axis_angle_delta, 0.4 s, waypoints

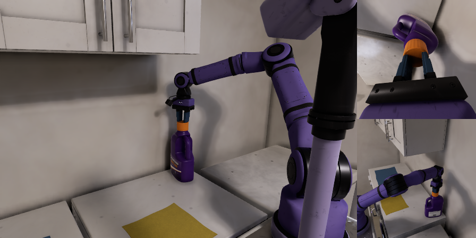R 892 -130 298, 1 0 -100, 92 39 1, 26. Camera -30 569 584, 78 -57 -24, -59 -81 1

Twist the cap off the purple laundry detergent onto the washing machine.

position: -0.2 -0.1 -2.2; rotation: 0.00 -0.01 1.00 14.5
